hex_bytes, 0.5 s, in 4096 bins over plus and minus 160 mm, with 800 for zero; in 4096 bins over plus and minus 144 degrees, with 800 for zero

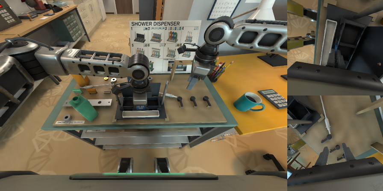R 214 312 315, -1 100 0, 36 0 93, 44. L -14 379 237, 0 100 0, -3 0 100, 5. Base. Head 0 52. Camera 434, 0 79 62, 100 0 0

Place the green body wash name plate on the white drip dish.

80080080080080080099C90E83B6737F5801848DF9800800800800800
